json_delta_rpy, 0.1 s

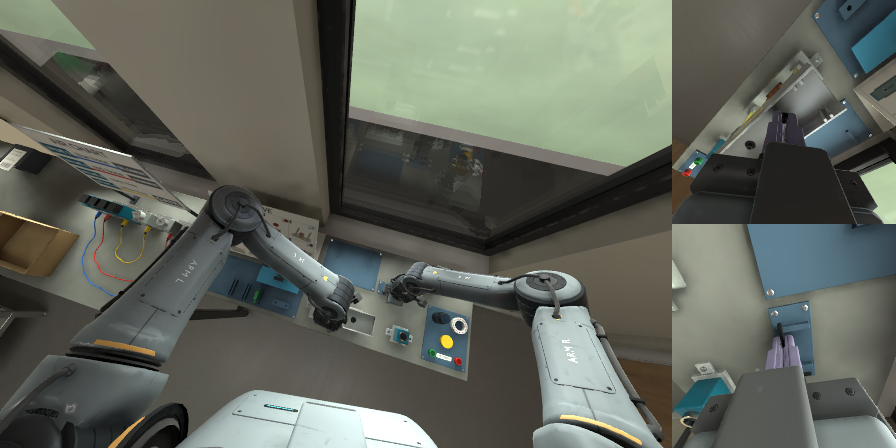R 311 -203 16, 0 0 -100, 99 -15 0, 5. L 207 22 149, 0 0 -100, 90 45 0, 9. Base. Head 8 69. Camera 215 8 967, 36 5 -93, 14 -99 0

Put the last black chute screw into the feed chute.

{"right": {"grip": 0.00}, "left": {"rotation": {"roll": -0.2, "pitch": -0.1, "yaw": -11.3}, "grip": 0.00}}
